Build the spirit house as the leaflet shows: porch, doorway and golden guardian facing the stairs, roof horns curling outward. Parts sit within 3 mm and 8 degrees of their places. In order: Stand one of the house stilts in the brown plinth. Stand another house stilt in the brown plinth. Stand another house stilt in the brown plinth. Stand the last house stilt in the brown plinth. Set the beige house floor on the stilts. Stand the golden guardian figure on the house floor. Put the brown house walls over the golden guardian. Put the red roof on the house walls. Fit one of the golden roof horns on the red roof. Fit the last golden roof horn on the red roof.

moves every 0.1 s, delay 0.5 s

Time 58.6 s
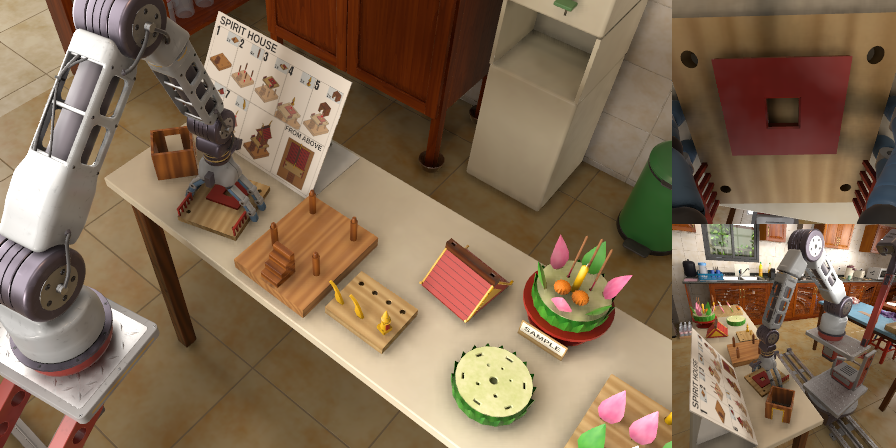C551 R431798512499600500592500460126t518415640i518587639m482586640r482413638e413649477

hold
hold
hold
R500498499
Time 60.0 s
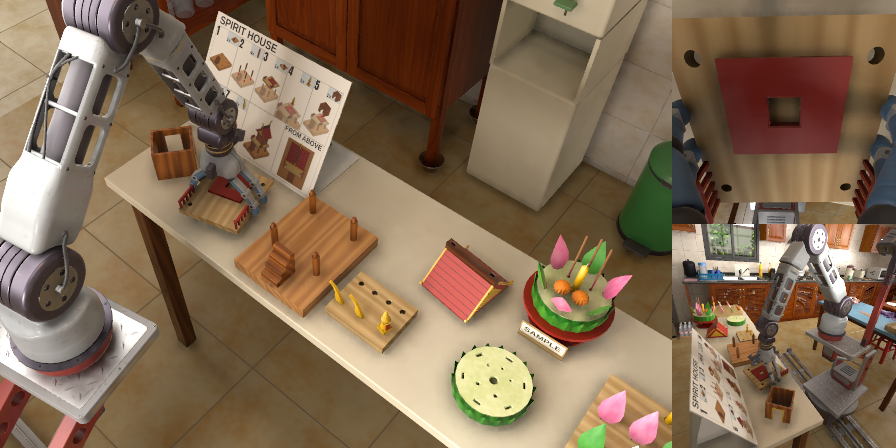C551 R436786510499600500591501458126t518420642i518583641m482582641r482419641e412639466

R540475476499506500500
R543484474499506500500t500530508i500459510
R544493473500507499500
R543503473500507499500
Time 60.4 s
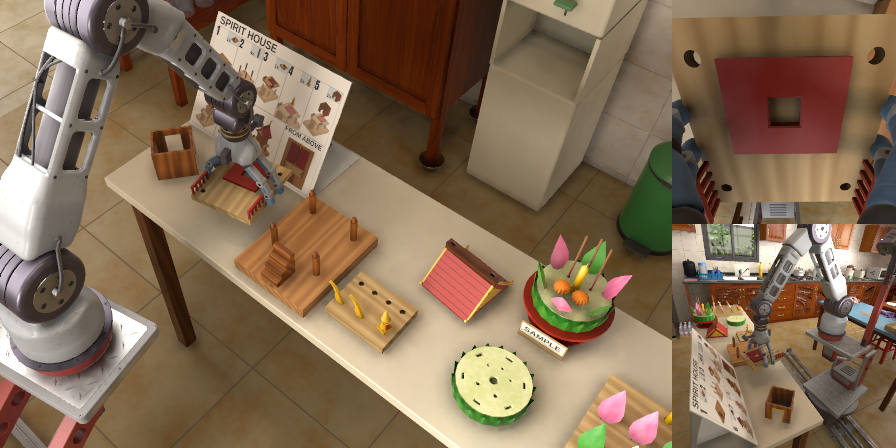C551 R447770503499600500588501452126t518420642i518583641m482582641r482419641e413633456

R541511475499506500500
R535518479499505500500
R526520484500504499500
R515515490500503499500t500531508i500460510m500457510
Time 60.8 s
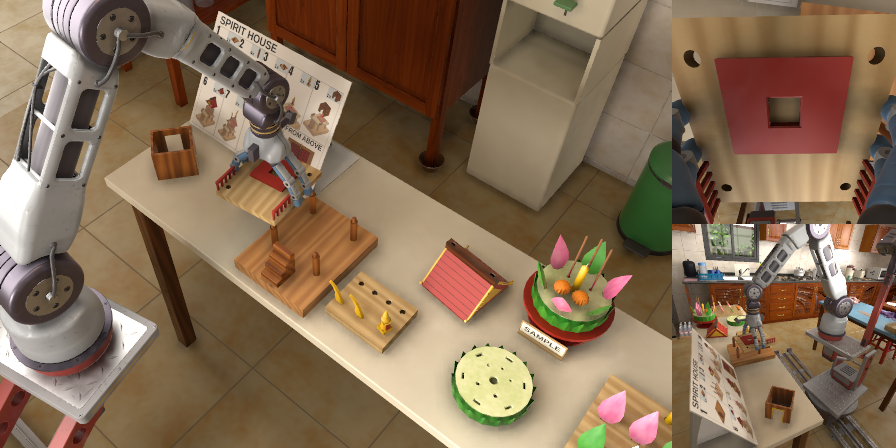C551 R464760493498600500583501445126t518420642i518583641m482582641r482419641e417629446

R507510495
R502505499
hold
hold
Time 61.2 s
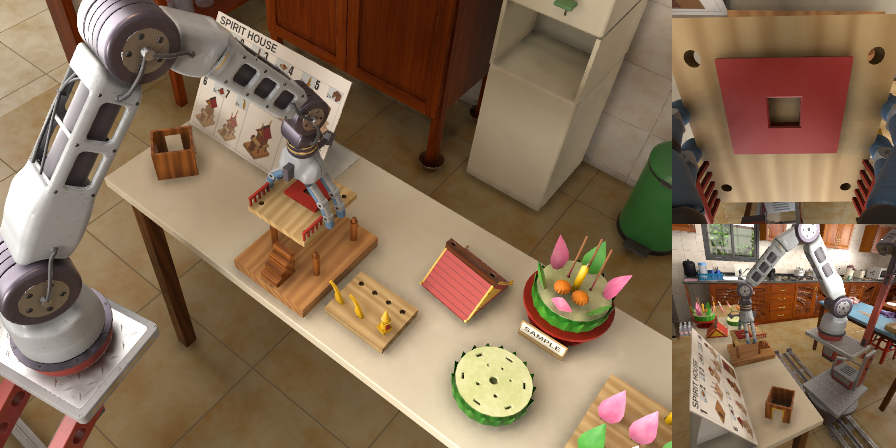C551 R481764482498600500578501437126t518420642i518583641m482582641r482419641e428634443

hold
hold
R500501501t500532508i500461510m500458510
R499502501
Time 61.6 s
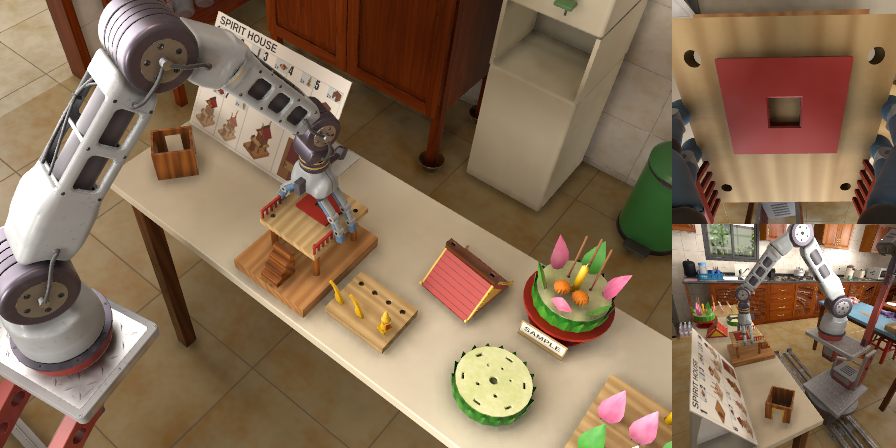C551 R485769479499600500576501435126t518420642i518583641m482582641r482419641e432637443

R499504501500499500500
R499504501
R499505501
R499504500
R500505500
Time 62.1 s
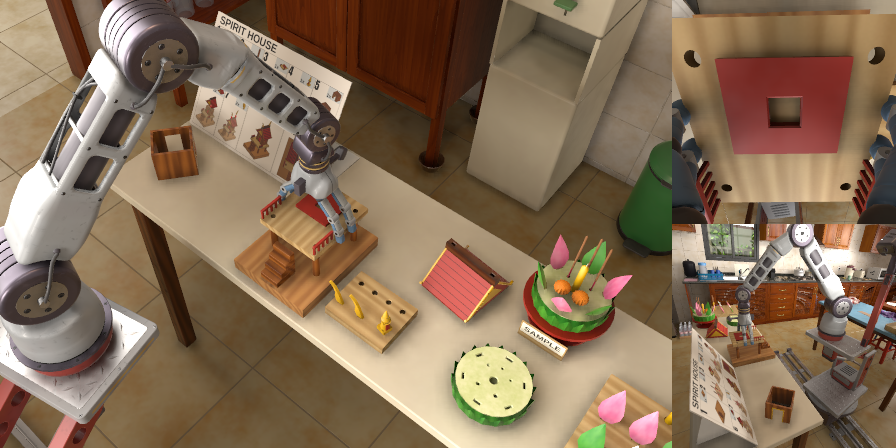C551 R485770479499600500576501435126t519420642i518583641m482583641r482419641e432637444

R500505500
R500505500
R500504500t500533508i500462510
R500504500
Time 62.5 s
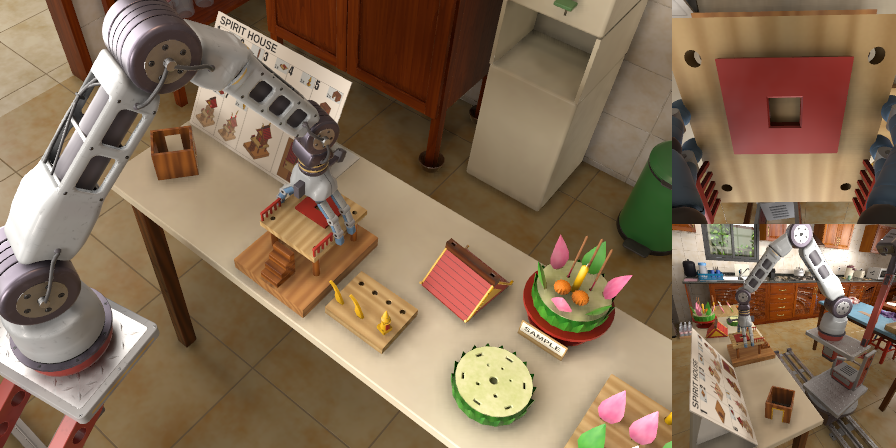C551 R485772480499600500576501436126t519420642i518583641m482583641r482419641e433638444

R500502500
R500501500
hold
hold
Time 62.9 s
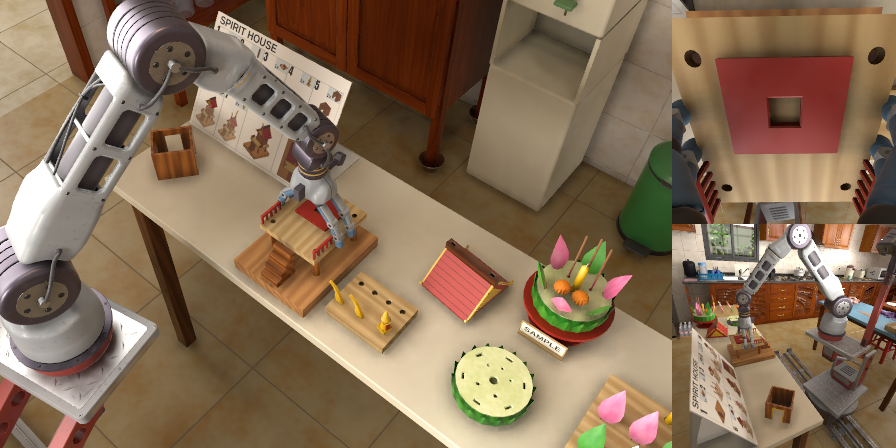C551 R485775480499600500576501436126t519420642i518583640m482583641r482420641e434639445

R500499500
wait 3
R500501500t500520506i500478507m500475508r500524507
Rt500503501i500496502m500496502r500504502
Rt500499500i500501500m500501500r500499500
Rt500499500
Rt500500499i500500499m500499500r500500499
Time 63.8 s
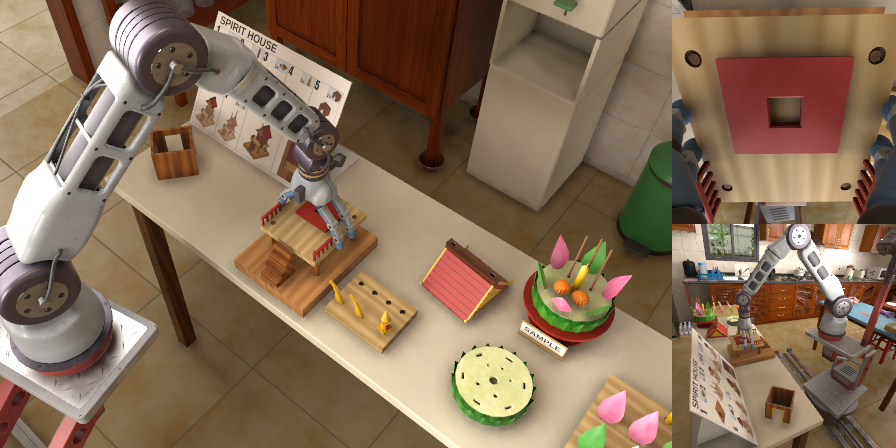C551 R485775480499600500577501436126t519420642i518584640m482584640r482419641e435640445

Rt500500499m500500499r500500499
R500498500t500497497i500503497m500503497r500497497
R500494500t500490493i500509494m500508494r500490494
R500489500m500508495r500489494
R501486498501500499500t500495497i500505497m500505497r500493496
R504482493502499498500i500501500m500501500r500498499
R508480488504498497500i500499501m500498502r500501501
R512481482506497496500i500498502r500502502
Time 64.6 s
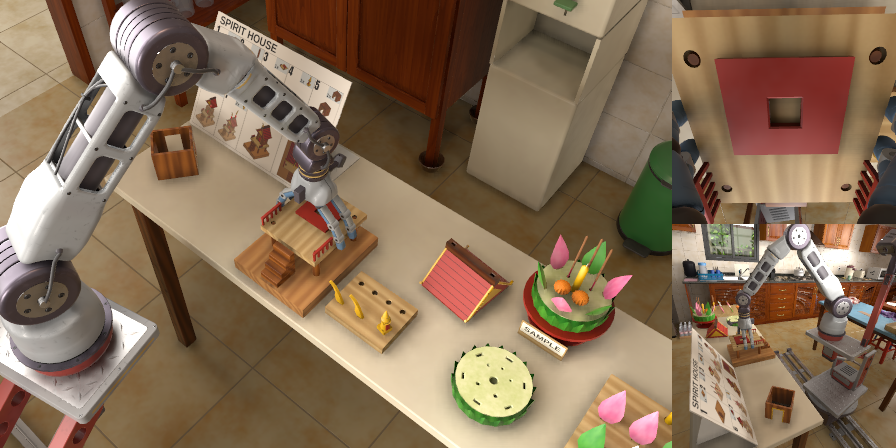C551 R485775480499600500576501436126t519416639i518587637m482587638r482416639e434639445

R514483477507496495500t500501501i500498501m500499500
R514485475507496494500t500504504i500496503m500496503r500505504
R514488477507496494500t500507506i500493505m500493505r500508505
R513491480506497495500t500510507i500490507m500490507r500510507
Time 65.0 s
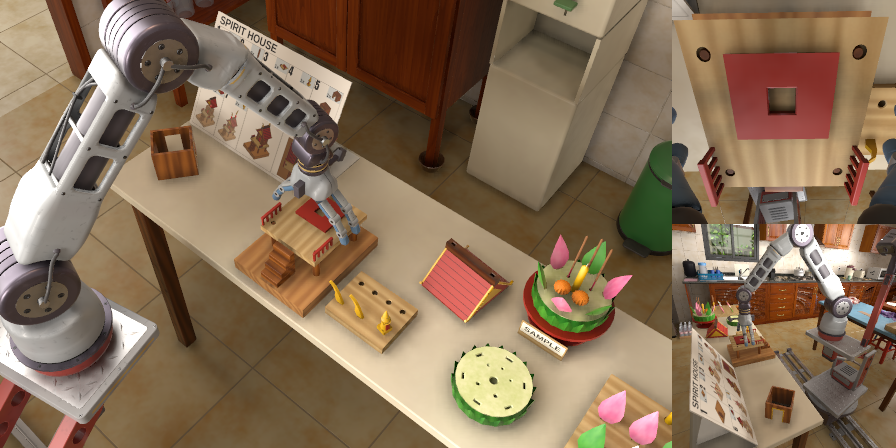C551 R486768478501600502577500436126t519409635i518593634m482593634r482407634e431635440

R512493481506497496500t500511506i500489507m500489507r500511507
R511494482506497496500t500511506i500488507m500488507r500512507
R510495483505497496500t500509504i500488505m500488505r500512505
R509496485505497496500t500506502i500488503m500488503r500512502
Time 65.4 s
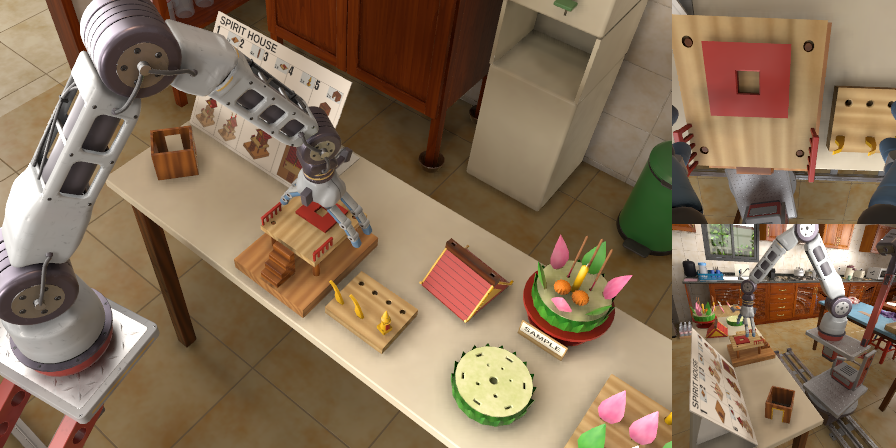C551 R492761469509599513581501441126t519411637i518590636m482590636r482410637e428630431

R509497485505498497500t500505500i500490501m500490501r500511500
R509498485505498497500t500504500i500490500m500490500r500510500
R509499486504498497500t500505500i500490500m500490500r500510500
R509500486504498497500t500506500i500490500m500490500r500511500
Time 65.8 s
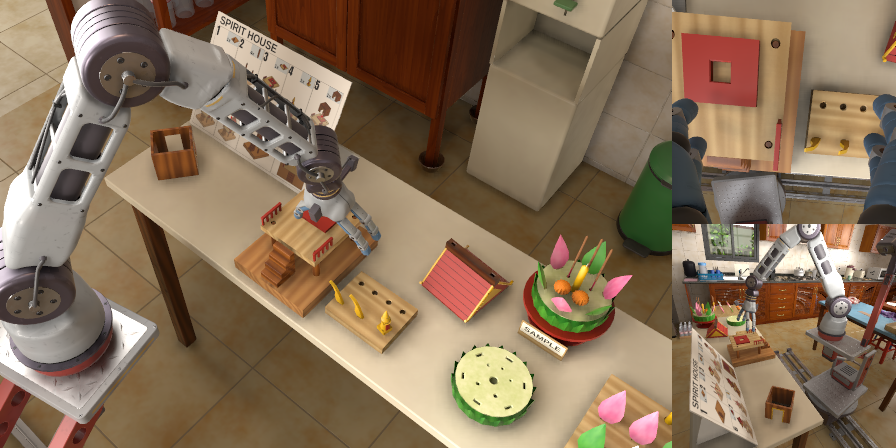C551 R497758461514597522583501445126t519425646i518577645m482577645r482423645e428628424

R509501486505497497500t500508500i500490500m500490500r500511500
R509501485505497497500t500510500i500489500m500489500r500511500
R509502484505497497500t500510500i500489500m500489500r500511500
R510502484506497497500t500509500i500488500m500489500r500512500
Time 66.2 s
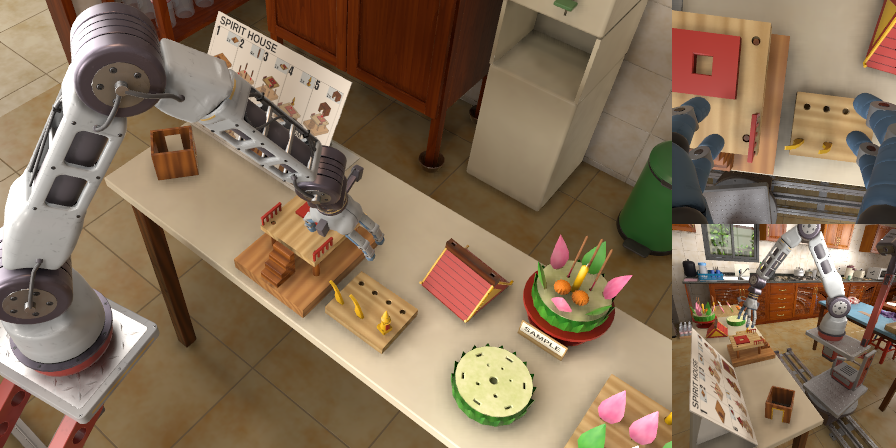C551 R501757456517594529585501447118t519431647i518565647m482565647r482436647e428627420

R511503483506498497500t500509500i500488500m500489500r500512500
R511505482506498497500t500509500i500488500m500488500r500512500
R512507481507497497500t500509500i500488500m500488500r500512500
R514509479508496496500t500509500i500488500m500488500r500512500
